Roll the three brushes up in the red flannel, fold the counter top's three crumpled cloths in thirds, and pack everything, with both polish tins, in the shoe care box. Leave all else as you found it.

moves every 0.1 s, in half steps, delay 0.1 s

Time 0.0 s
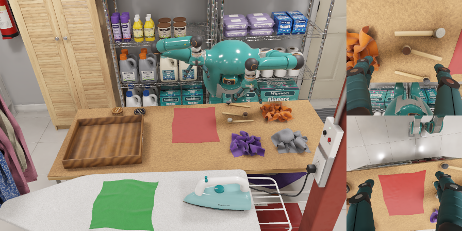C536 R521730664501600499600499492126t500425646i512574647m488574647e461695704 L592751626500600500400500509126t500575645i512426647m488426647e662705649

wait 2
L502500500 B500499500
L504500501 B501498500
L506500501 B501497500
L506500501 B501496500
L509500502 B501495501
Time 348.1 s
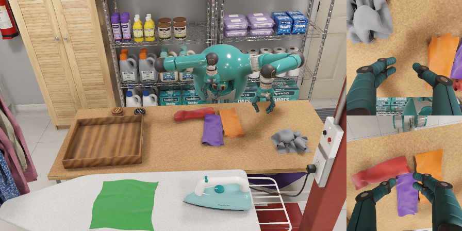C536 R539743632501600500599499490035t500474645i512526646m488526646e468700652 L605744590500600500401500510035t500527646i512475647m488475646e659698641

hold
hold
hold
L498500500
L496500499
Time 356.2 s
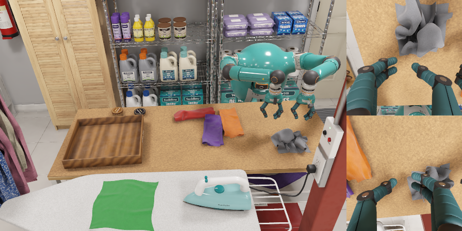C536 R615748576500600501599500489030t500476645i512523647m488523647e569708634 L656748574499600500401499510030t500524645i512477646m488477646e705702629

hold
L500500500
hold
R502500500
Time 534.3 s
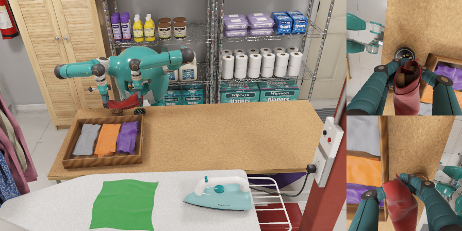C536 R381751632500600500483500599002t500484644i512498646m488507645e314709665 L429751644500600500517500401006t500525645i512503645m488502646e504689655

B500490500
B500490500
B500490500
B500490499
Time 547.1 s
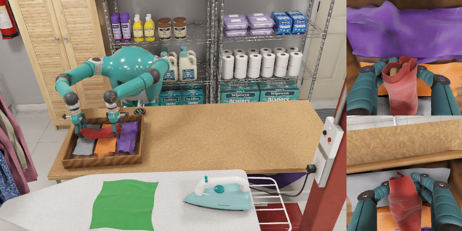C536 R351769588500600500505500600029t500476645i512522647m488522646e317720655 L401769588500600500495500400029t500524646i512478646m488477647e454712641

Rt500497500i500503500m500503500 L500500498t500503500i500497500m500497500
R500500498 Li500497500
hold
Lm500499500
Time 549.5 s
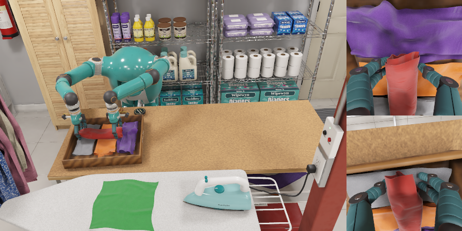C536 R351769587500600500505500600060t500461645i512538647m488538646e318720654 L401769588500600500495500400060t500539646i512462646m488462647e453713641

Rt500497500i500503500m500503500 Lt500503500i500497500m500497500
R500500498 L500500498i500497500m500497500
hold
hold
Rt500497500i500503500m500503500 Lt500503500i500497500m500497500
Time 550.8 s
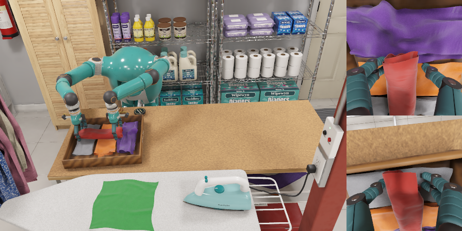C536 R351769587500600500505500600074t500454645i512545647m488545646e319720654 L401769587499600500495500400075t500547646i512455646m488455647e452713641

Ri500503500m500503500 Li500497500m500497500
hold
hold
Rt500497500i500503500m500504500 Lt500503500i500496500m500497500
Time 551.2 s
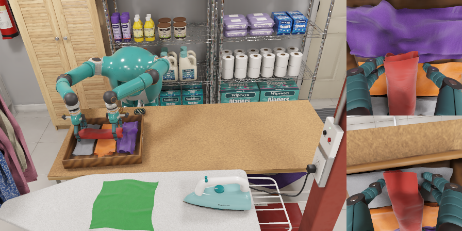C536 R351769587500600500505500600080t500450645i512548647m488548646e319720654 L400769587500600500495500400080t500549646i512452646m488452647e452713641

Ri500503500 L500502498i500497500m500497500
R500500498m500503500
hold
hold
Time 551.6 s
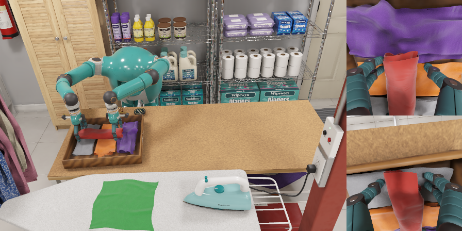C536 R351769586500600500505500600086t500448645i512550647m488551647e319720654 L400769587500600500495500400085t500552646i512450647m488450647e452713641

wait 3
Rt500494500i500507500m500506500 Lt500506500i500493500m500493500
hold
hold
Ri500502500 Li500498500
hold
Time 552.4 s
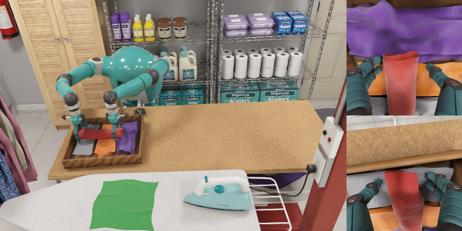C536 R351769586500600500505500600097t500442645i512557647m488556647e319720654 L400769587500600500495500400097t500557646i512443647m488443647e452713641

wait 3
R500498500 L500496500
R500492500 L500490500
R500486500 L500484502
R500480500 L500480502
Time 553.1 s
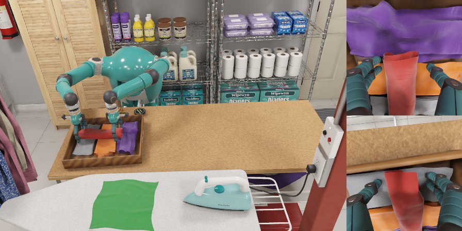C536 R351767586500600500505500600097t500442645i512557647m488556647e319720654 L400767587500600500495500400097t500557646i512443647m488443647e452712642

R500474500 L500476502
R500470500 L498472502
R500466502 L499466504
R501462506 L499460506
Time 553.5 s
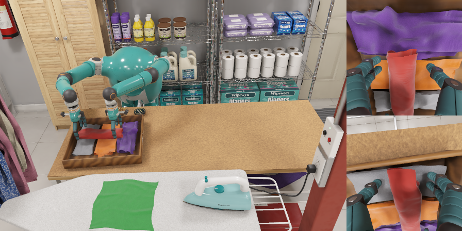C536 R351761587500600500505500600097t500442645i512557647m488556647e321717654 L400761588500600500495500400097t500557646i512443647m488443647e451709642

R500454508 L501454506
R499448513e503466505 L502446508
R500456512 L500456508
R501478506 L499480504
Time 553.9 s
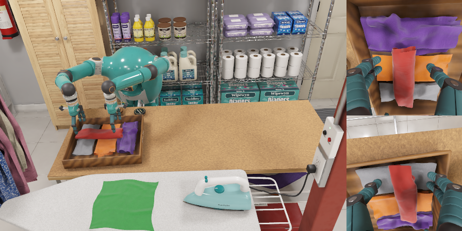C536 R351751589500600500505500600097t500442645i512557647m488556647e321711656 L401751589499600500495500400097t500557646i512443647m488443647e450705644

L500496500
hold
R500500500
hold
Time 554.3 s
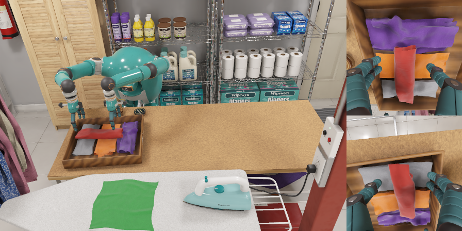C536 R351750589500600500505500600097t500442645i512557647m488556647e321711655 L401750589500600500495500400097t500557646i512443647m488443647e450705644

hold
R512498516498512500500 L515500511498512498500
R523496532496524499500 L532498524496522499500
R529494541496526499500 L541494528496526499500
R529494539496526499500 L539494529496528499500
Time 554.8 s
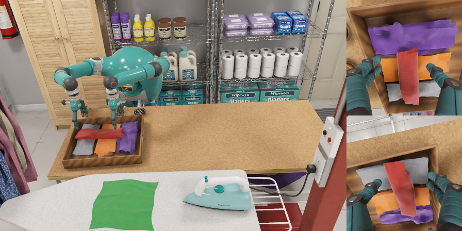C536 R356749596500600497520503598097t500442645i512557647m488556647e316710658 L407750594501600497479497402097t500557646i512443647m488443647e461701644

R526496537496528499500 L535496530496528499500e563478507
R526498537496528499500 L535496530498526498500
R526498537496526499500 L534496528498526498500
R526498535498526498500 L534500528496526499500
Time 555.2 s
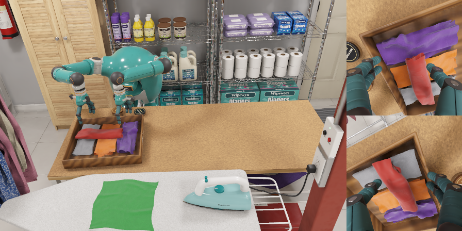C536 R361749603500600494538506592097t500442645i512557647m488556647e311709661 L414749600501600494462495408097t500557646i512443647m488443647e474698646

R526496535496528499500 L532498528496526499500
R526498535496528499500 L532498528498528498500
R526498535496526499500 L530498528498528498500
R526498535496526499500 L528500527496526499500
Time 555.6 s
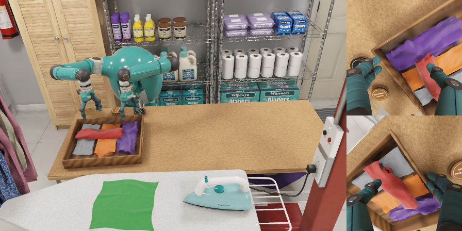C536 R367748612499599490558509581097t500442645i512557647m488556647e309708662 L422748606500599490441492419097t500557646i512443647m488443647e486697649

R526498535496528499500 L526500527496526499500
R525500534496528499500 L527500529498526498500
R523500534496526499500e503486504 L524500528498528498500
R523500534496526499500e503482505 L524500528496528499500
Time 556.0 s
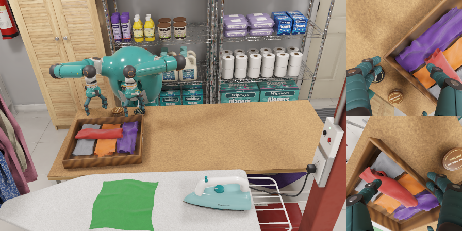C536 R372748619498599486573511567097t500442645i512557647m488556647e309706663 L427748612498599487426490433097t500557646i512443647m488443647e495697652

R523500534495526497500 L522500528496524499500
R523502534495524497500 L520500528495522497500
R523502532495524495500 L518500529495524495500
R523504532495524495500 L520500528495524495500
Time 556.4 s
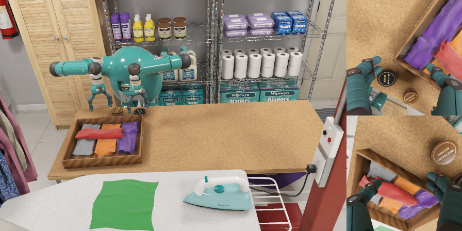C536 R377749626498599483584511554097t500442645i512557647m488556647e310703664 L431748618498599483416489446097t500557646i512443647m488443647e502697655

R523504532495524495500 L520500528495524497500
R523504532495522495500 L518502529495524497500
R523506530495522495500 L518502527495522495500
R521506530495524497500 L518502527495522495500e524496519
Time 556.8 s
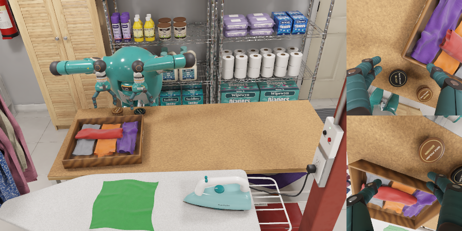C536 R382750633498598480592510538097t500442645i512557647m488556647e311702664 L435749624498598479408490463097t500557646i512443647m488443647e508698659

R521508530495524497500 L518502527495524495500e524496519
R523508532495524495500 L516504529495524495500e526500519
R523510530495522495500 L514504528495524497500
R521510530493522495500 L514504528495522497500
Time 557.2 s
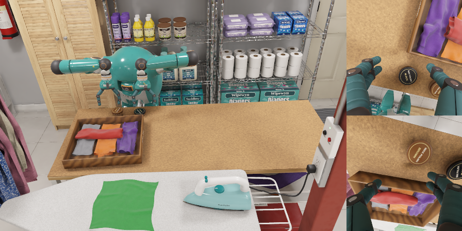C536 R387752640497597476598508518097t500442645i512557647m488556647e314700663 L439749631496597475402492482097t500557646i512443647m488443647e513697663

R521508530493524495500 L514504528495522495500
R520510528495524495500 L514504528495524495500
R518512529495524497500 L512506526495524495500
R518510527495522497500 L509506525495522497500
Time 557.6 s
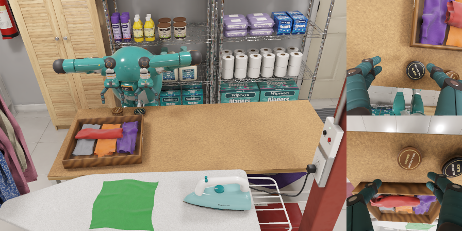C536 R391754646495596472600505502097t500442645i512557647m488556647e318698662 L442750636496596472400495498097t500557646i512443647m488443647e518698667

R512506516497514496500 L505502515498512498500
L503500505
hold
R500500500
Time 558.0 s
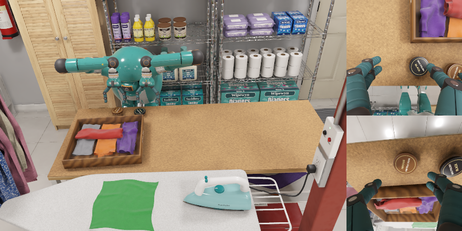C536 R392755648495596471600504496097t500442645i512557647m488556647e320698661 L443751638495596471400496504097t500557646i512443647m488443647e519699668

hold
hold
R502524502498498498500e500504498
R505546503493498495500
R504552501491500496500
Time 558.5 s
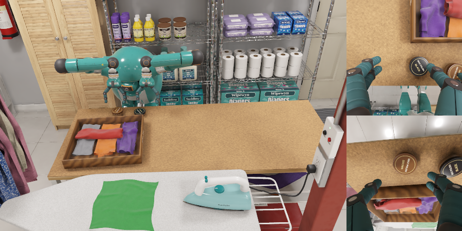C536 R393758648496595470600503496097t500442645i512557647m488556647e320699660 L443751638495596471400496504097t500557646i512443647m488443647e519699668

R502546502493500495500
R500538502
R500532500
R500530500
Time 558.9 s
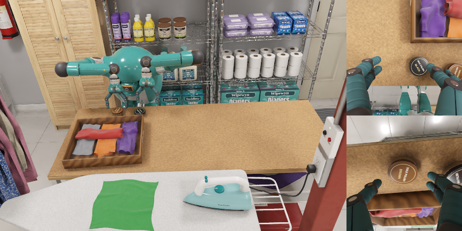C536 R393767648499594466600500496097t500442645i512557647m488556647e320704658 L443751638495596471400496504097t500557646i512443647m488443647e519699668

R500526500
R500522500
R500518500
hold
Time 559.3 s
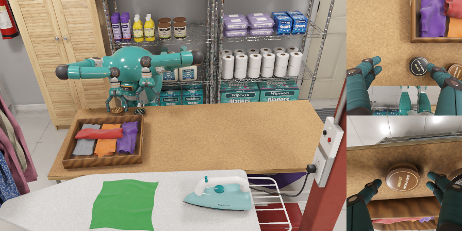C536 R393773648499594466600500497097t500442645i512557647m488556647e320707657 L443751638495596471400496504097t500557646i512443647m488443647e519699668

R500502500
R500502500
Rt500507500i500495500m500495500
hold
Rm500495500
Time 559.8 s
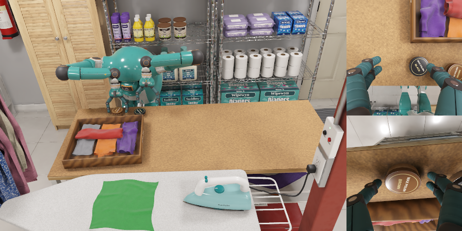C536 R393774648499594466600500497093t500445645i512556647m488555647e320707657 L443751638495596471400496504097t500557646i512443647m488443647e519699668

Rt500502500i500495500m500495500
Ri500495500m500495500
Ri500494500m500495500
Rt500502500i500494500m500495500
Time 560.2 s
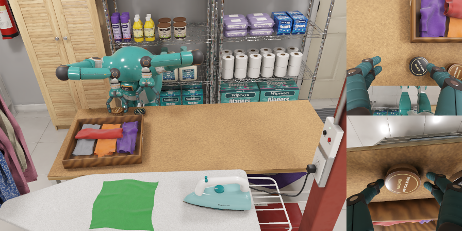C536 R393774649499594466600500497086t500448645i512554646m488549646e320707657 L443751638495596471400496504097t500557646i512443647m488443647e519699668

Rt500503500i500494500m500495500
Rt500503500i500494500m500495500
Rt500503500i500493500m500495500
Rt500503500m500495500
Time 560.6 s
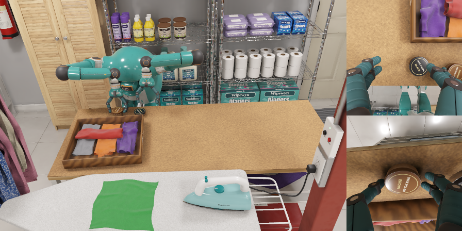C536 R393774649499594466600500497079t500451645i512550646m488543646e320707657 L443751638495596471400496504097t500557646i512443647m488443647e519699668

Rt500503500i500493501m500495500
Rt500503500i500494501m500495500
Rt500498500i500494501m500495500
Rm500500501
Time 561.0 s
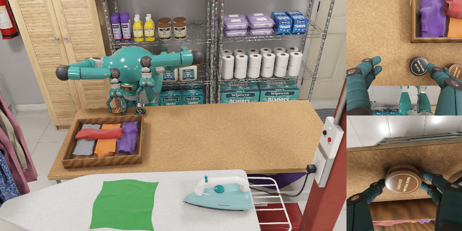C536 R394773649499594466600500497074t500452645i512547646m488539647e320707657 L443751638495596471400496504097t500557646i512443647m488443647e519699668

Rm500501500
Rm500501500
Ri500495500
Rt500503500i500499500m500499500
Rt500507500i500496500m500496499
Rt500512500i500492500m500492499
Rt500513500i500490500m500491499
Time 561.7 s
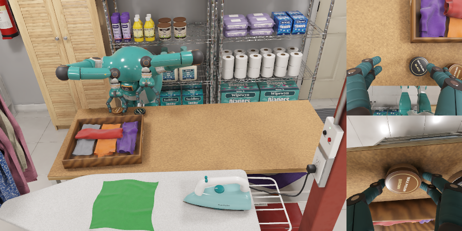C536 R393773649499594466600500497071t500454645i512546646m488539647e320707657 L443751638495596471400496504097t500557646i512443647m488443647e519699668

Ri500490500m500490499
Rt500511499i500491500m500487499
Rt500511499m500484498
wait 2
R498488500 L496504501497500496500
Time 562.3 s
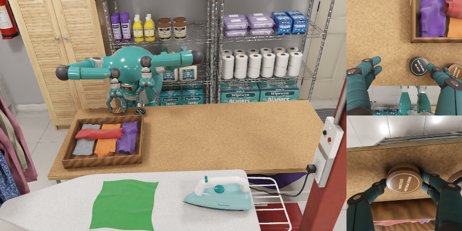C536 R393773649499594466600500497067t500457646i512541647m488540647e320707657 L443751638495596471400496503097t500557646i512443647m488443647e519699668

R496472501 L491508504493500495500
R496464501e497472513 L487510507493500495500
R496464499 L487512507493500495500
R489466498 L481516508
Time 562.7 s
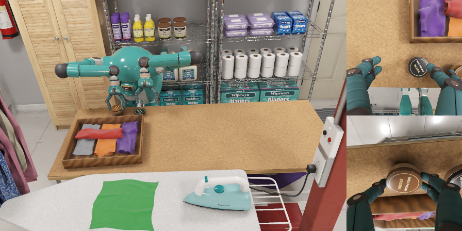C536 R392767649499594466600500497066t500456646i512540647m488540647e319702659 L440753639498594466400500504097t500557646i512443647m488443647e516698665

R479468498 L475516507
R468470494 L468518511e467492478
R461472492 L464518512e463490477
R461474492 L466520511
